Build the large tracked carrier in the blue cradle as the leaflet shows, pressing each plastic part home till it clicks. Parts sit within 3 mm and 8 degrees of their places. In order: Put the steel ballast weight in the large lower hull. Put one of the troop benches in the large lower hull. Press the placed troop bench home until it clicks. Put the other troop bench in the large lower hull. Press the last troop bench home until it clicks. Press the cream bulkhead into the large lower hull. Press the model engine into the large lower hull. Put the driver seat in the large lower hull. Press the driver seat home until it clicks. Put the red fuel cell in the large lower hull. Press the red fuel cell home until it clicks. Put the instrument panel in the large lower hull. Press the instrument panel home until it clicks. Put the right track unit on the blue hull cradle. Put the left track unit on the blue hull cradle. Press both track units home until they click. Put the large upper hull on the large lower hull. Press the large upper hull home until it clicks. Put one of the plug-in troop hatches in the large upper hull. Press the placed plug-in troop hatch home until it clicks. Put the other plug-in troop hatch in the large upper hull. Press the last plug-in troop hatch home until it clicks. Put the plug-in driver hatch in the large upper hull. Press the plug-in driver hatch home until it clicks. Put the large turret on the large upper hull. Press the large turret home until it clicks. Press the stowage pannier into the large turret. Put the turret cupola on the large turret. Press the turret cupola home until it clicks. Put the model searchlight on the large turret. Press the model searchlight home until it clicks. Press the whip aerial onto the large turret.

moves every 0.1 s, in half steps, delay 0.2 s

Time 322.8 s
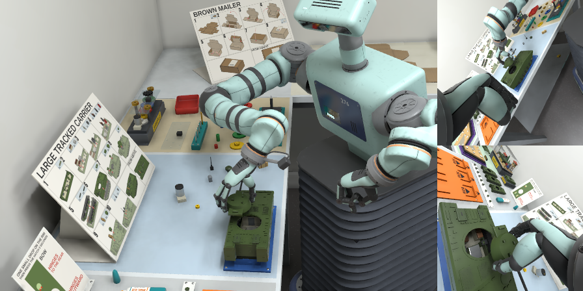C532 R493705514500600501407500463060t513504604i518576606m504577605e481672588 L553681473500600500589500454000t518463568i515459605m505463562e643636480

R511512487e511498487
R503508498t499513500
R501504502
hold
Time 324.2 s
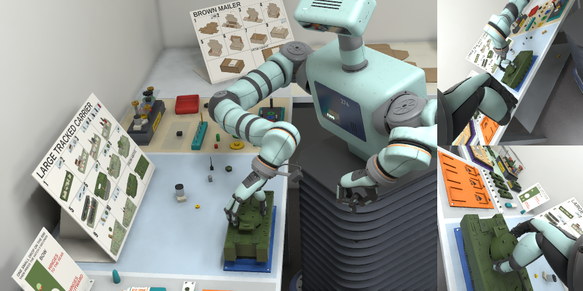C532 R498708506500600500408500462060t513504605i517576606m504577605e486673582 L553681473500600500589500454000t518463568i515459605m505463562e643636480

hold
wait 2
R502500503502500499500
R503502505502500496500t499513500
R502504503
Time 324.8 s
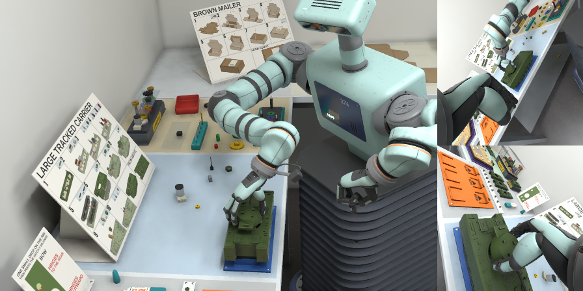C532 R498708506500600500408500462060t513504605i517576606m503577605e486673582 L553681473500600500589500454000t518463568i515459605m505463562e643636480

R502504503
R502502503
hold
R499498503
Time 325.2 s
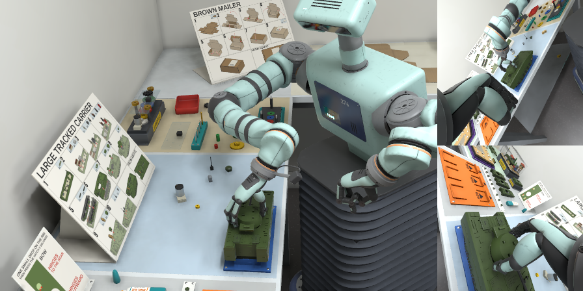C532 R498710506502600501408502462060t512504605i517576606m504577605e486673582 L553681473500600500589500454000t518463568i515459605m505463562e643636480

hold
hold
hold
hold
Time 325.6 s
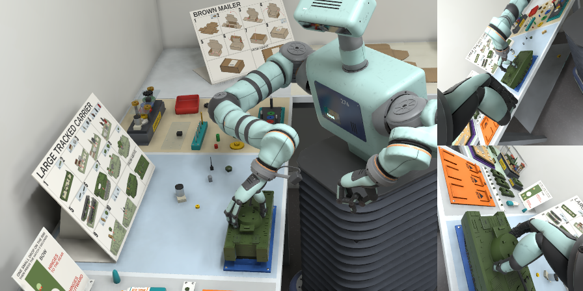C532 R498710506502600501408502462060t512504605i517576606m504577605e486674582 L553681473500600500589500454000t518463568i515459605m505463562e643636480

hold
R502498503t501510500i500495500m500496500
Rt500503500i500498500m500499500
Rt500499500i500501500m500501500
Rt500499500i500501500m500501500
Rt500499500i500502500m500502500
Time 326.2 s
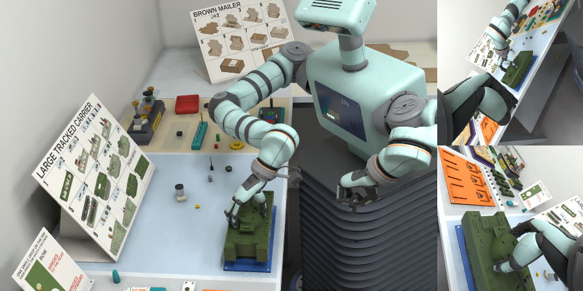C532 R498710506502600501408502462061t512503605i517576605m504577605e486674582 L553681473500600500589500454000t518463568i515459605m505463562e643636480

Rt500498500i500503500m500503500
Rt500497500i500503500m500505500
Rm500505500
Rm500505500
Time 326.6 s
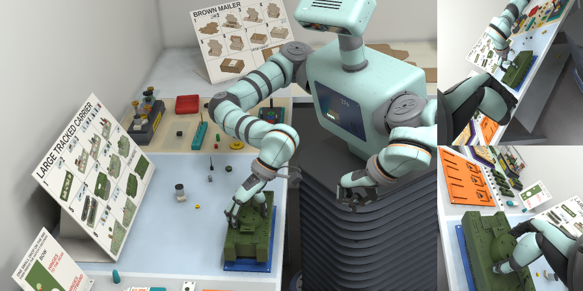C532 R498710507502600501408502462065t512501605i518579605m503578605e486674582 L553681473500600500589500454000t518463568i515459605m505463562e643636480

hold
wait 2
R499490503
R499480503
R502470503t500499500m500499500
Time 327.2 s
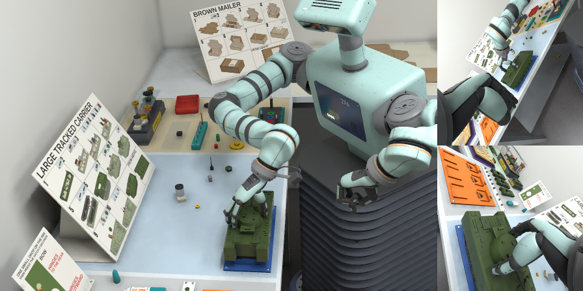C532 R498710506502600501408502462070t512499605i518580605m503583605e486674582 L553681473500600500589500454000t518463568i515459605m505463562e643636480

R502464503t501499500i500501500
R502468503t501499500m500498500
R501476502t501499500
R499486503
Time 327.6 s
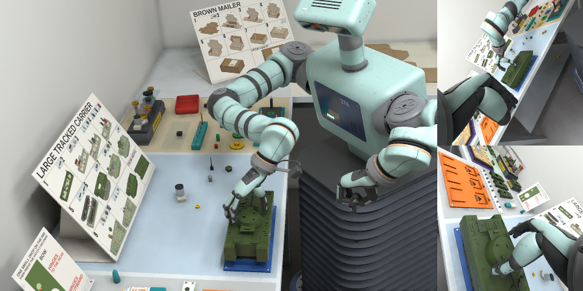C532 R498705506502600501408502462071t512498605i518581605m503583605e486670582 L553681473500600500589500454000t518463568i515459605m505463562e643636480

hold
hold
hold
Rt504502501i500503499m500501500
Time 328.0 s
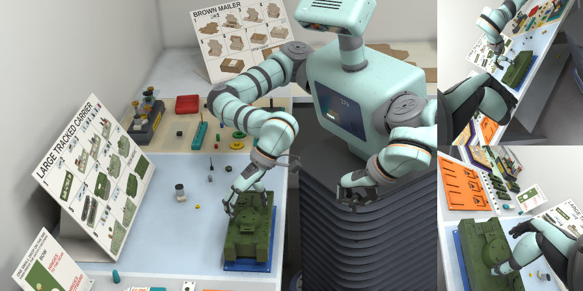C532 R498702506502600501408502462071t513497605i518581605m503582605e486668582 L553681473500600500589500454000t518463568i515459605m505463562e643636480

Rt527518500i501511497m500508500
Rt546541489i503527487m500520498
Rt544562473i504533479m500536489
Rt516569461i504525482m500534485
Rt489555466m500522487
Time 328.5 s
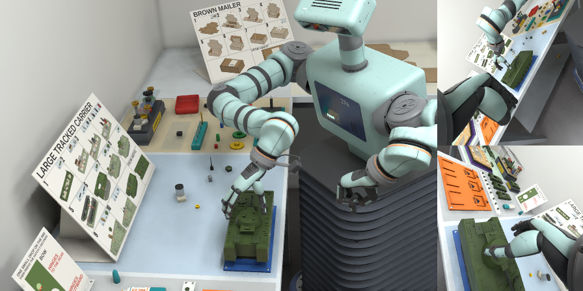C532 R498702506502600501408502462064t549521602i519600599m503596605e486668582 L553681473500600500589500454000t518463568i515459605m505463562e643636480

Ri501506494m500510491
Rt488512493i499500500m500503497
Rt496497503i494482515m500484510
Rt495483510i491454525m500444514
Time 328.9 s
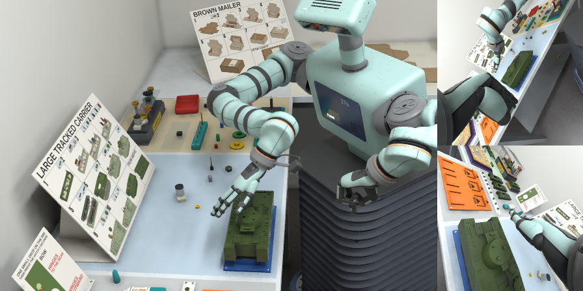C532 R498702506502600501408502462026t553583565i522619584m503624590e486668582 L553681473500600500589500454000t518463568i515459605m505463562e643636480

Rt487471510i494432519m501418487
Rt477463502i498440507m502432465
Rt476467497m502467463
Rt483479495m501492481
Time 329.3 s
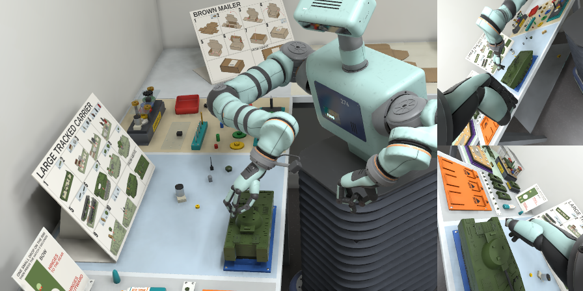C532 R498702506502600501408502462000t540566574i514566608m504554594e486668582 L553681473500600500589500454000t518463568i515459605m505463562e643636480

Rt492491496i500494498m500498494
Rt496497497m500499495
R502498503499498503500t497497498i500496499
R505498504497498511500
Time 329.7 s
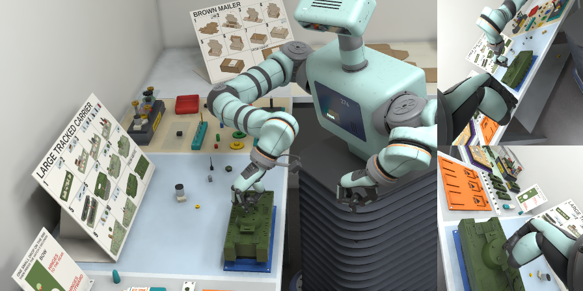C532 R498702506502600501408502462000t520540569i514542605m505537566e486668582 L553681473500600500589500454000t518463568i515459605m505463562e643636480

R506500506492500518500i500498500
R507504508488500523500t500499500i500501500
R505504509488500526500
R504504507489500528500
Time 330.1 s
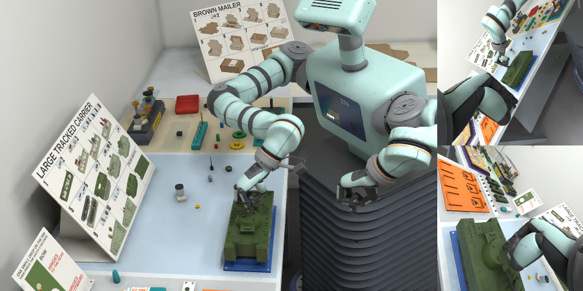C532 R498703507492600497408491461000t517537567i515539604m505536562e486668582 L553681473500600500589500454000t518463568i515459605m505463562e643636480

R506504506489500525500i500501501
R506502506492500521500
R505504504495500515500
R502506503i500501500
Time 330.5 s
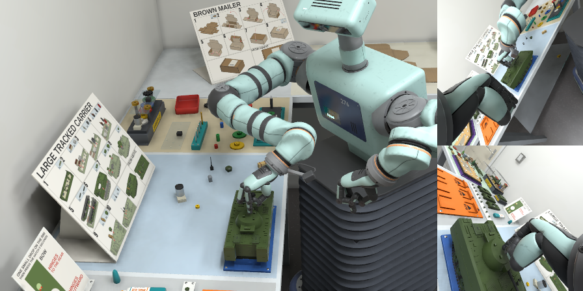C532 R498704507475596490411473463000t518537567i515538604m505536562e486668581 L553681473500600500589500454000t518463568i515459605m505463562e643636480

R500508504
R499508503
R499510503
R499514503500500500500
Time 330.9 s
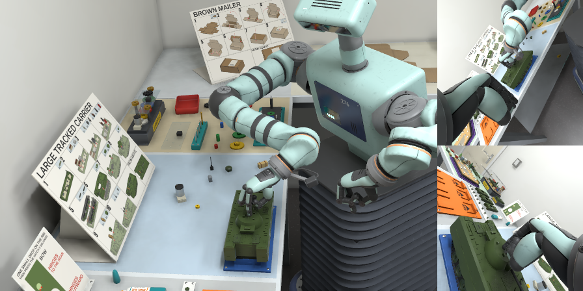C532 R499706507468594487414466463000t518537568i515539604m505536562e487669581 L553681473500600500589500454000t518463568i515459605m505463562e643636480

R498520501
R497524502i499500500
R497524502
Ri500499500
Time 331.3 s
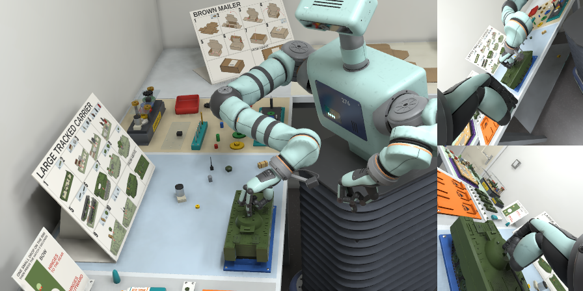C532 R499707507467593486414464464000t518537568i515540604m505536562e487669581 L553681474500600500589500454000t518463568i515459605m505463562e642636479

hold
Ri500498499
Ri500499499
hold
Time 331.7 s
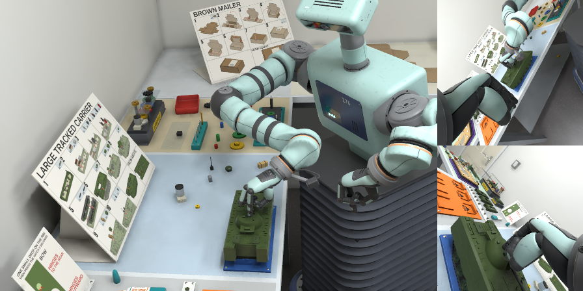C532 R499707507467593486414464464000t518537568i514540605m505536562e487670581 L553681474500600500589500454000t518463568i515459605m505463562e642636479

Ri499502500
R497516502i499504501
R499504503i500499500
R499494503
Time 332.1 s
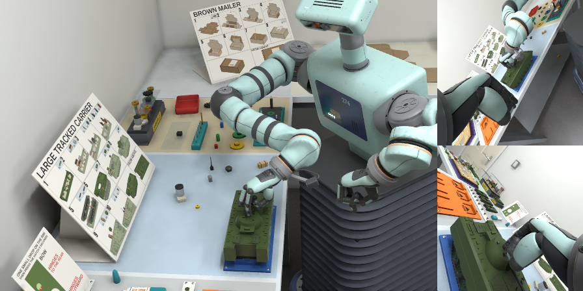C532 R499707507467593486414464464000t518537568i514541604m505536562e487670581 L553681474500600500589500454000t518463568i515459605m505463562e642636479

R499486503i500498499
R502478503i500501500
R503474505i500500501
R503478505i500501501
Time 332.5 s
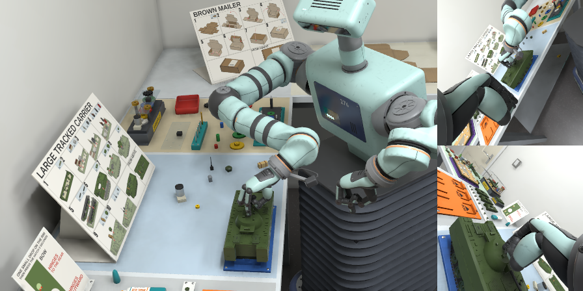C532 R498705507468594487414466463000t518537568i515539604m505536562e487668581 L552681473500600500589500454000t518463568i515459605m505463562e642636479

hold
Ri500499500
hold
hold
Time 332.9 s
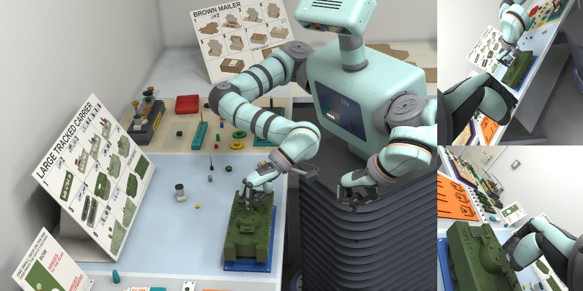C532 R499702508468594487414466463000t518537568i515540605m505536562e487666581 L553681473500600500589500454000t518463568i515459605m505463562e643636480

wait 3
Ri500501500 Lt499500502i499498501
Lt499502514i498486503
Ri500501500 Lt497516532i498469503
Lt496536534i499458500
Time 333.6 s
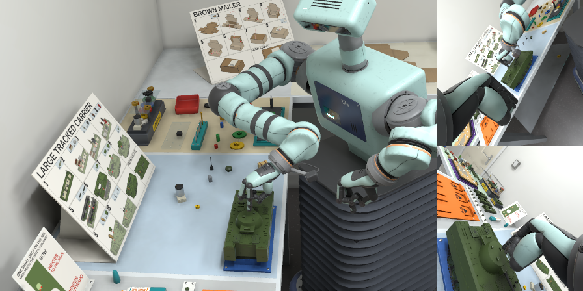C532 R499702507468594487414466463000t518537568i515539604m505536562e487666581 L553681473500600500589500454000t518463569i514459605m505463562e643636480

Ri500501501 Lt496544521i500464496
Lt498532506
Lt499518498
hold
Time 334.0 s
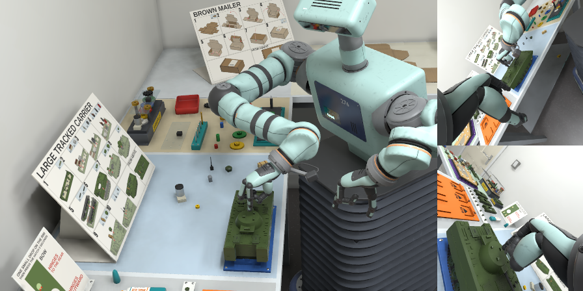C532 R499702507468594487414466463000t518537568i515539604m505536562e487666581 L553681473500600500589500454047t513499605i513416605m505463562e643636480

hold
hold
R498490515499498498500 Lt500501500
R493482532501492497500
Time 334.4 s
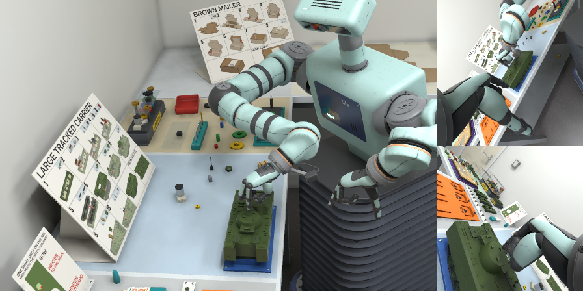C532 R499702507468594487414466463000t518537568i515539604m505536562e487666581 L553681473500600500589500454060t513510603i513411604m505463562e643636480

R487480552502486496500e459504548
R479480571502482496500e448510568
R473482588503478493500e439512590
R472482598505474492500e439514606
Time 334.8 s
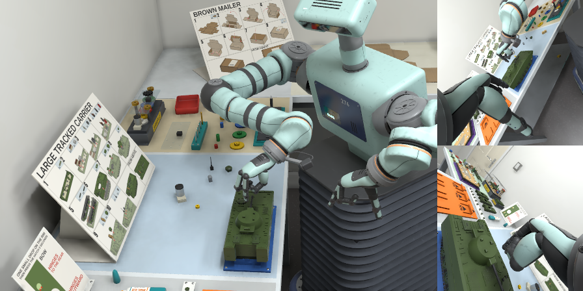C532 R496699515471595486416468456000t518537568i515540604m505536562e481665587 L553681473500600500589500454061t513511603i513411604m505463562e643636480

R471482601508472493500e448518617
R470480602508474493500e460518624
R471480603508474493500
R472482602508472493500
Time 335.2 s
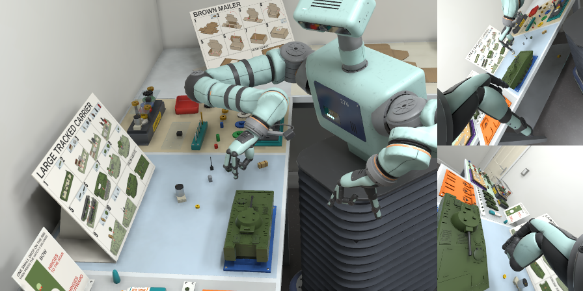C532 R490696536479596484425474439000t518537568i515540604m505536562e469668609 L553681473500600500589500454061t513511603i513411604m505463562e643636480

R471482601508472493500
R470480602508472493500
R470480602508472493500
R470482602507474496500e546492647
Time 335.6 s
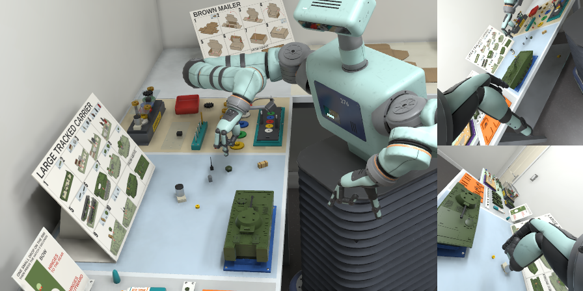C532 R484692558487598485438480424000t518537568i515540604m505536562e465671640 L553681473500600500589500454061t513511603i513411604m505463562e643636480

R470482602507474496500e562484640
R469482600509472495500e577466633
R471480596509474495500e585448612
R473480592507474496500e583462588 Le495500496
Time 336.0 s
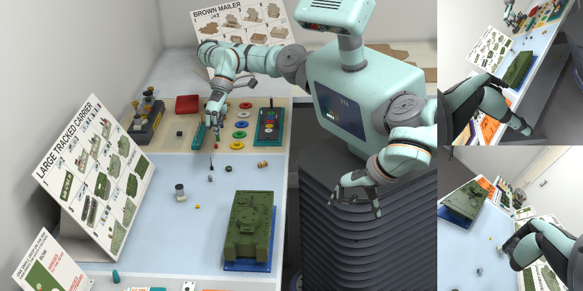C532 R478689580494599488455486412000t518537568i515540604m505536562e474668673 L553681474500600500589500454061t513511603i513411604m505463562e643636480

R473480592508474498500e561510564
R471480596508474498500e543552544
R471482596508474498500
R472484591508474498500
